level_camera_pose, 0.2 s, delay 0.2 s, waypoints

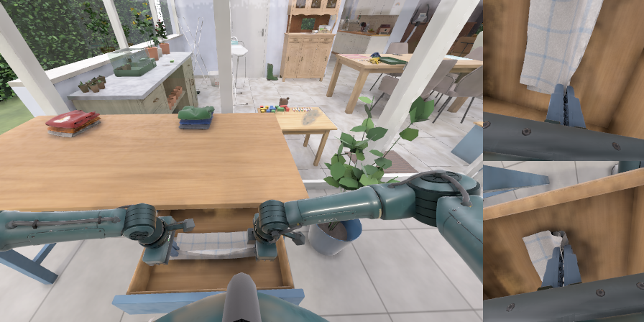R 51 555 256, -9 99 13, 3 13 -99, 4. L -204 555 247, 9 99 13, 3 13 -99, 3. Base. Head 0 39. Camera 1306, 0 63 78, 100 0 0
R513639314491599513503513401004 L449639312509599513503513401003 B500500500 E500500

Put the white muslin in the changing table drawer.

R513643310491599511503511401006 L449643308509599512503511401000 B501500500
